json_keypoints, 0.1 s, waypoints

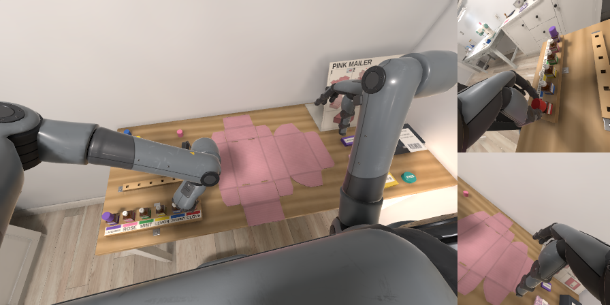R 436 -382 321, 0 0 -100, 100 0 0, 96, tips 17 -13 122, 29 106 123, 6 107 125, -18 107 121. L 359 63 89, 6 -8 -99, 61 -78 10, 9, tips 16 -29 123, 25 -64 125, 6 -45 64, -14 -43 56. Base. Camera 120 -15 711, 54 -12 -83, -21 -98 0
{"right": {"points": [436.1, -381.8, 440.6, 378.0, -381.8, 320.7, 494.0, -381.8, 320.6], "thumb": [16.9, -12.7, 121.9], "index": [29.1, 106.0, 123.5], "middle": [5.6, 107.0, 124.6], "ring": [-18.0, 106.8, 121.1]}, "left": {"points": [352.6, 72.7, 208.8, 368.4, 51.4, 90.8, 350.5, 74.4, 87.9], "thumb": [16.3, -28.6, 123.1], "index": [25.0, -64.0, 124.6], "middle": [5.6, -44.7, 63.8], "ring": [-13.6, -42.9, 56.1]}, "base": [0.0, 0.0, 0.000]}

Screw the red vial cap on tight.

{"right": {"points": [435.8, -381.8, 440.3, 377.8, -381.8, 320.3, 493.8, -381.8, 320.3]}, "left": {"points": [354.8, 73.6, 208.5, 362.7, 53.9, 90.0, 355.3, 72.4, 88.1], "thumb": [20.2, -46.8, 117.9], "index": [24.1, -45.1, 117.6], "middle": [5.6, -44.8, 63.8], "ring": [-13.5, -42.9, 56.0]}, "base": [0.0, 0.1, 0.000]}
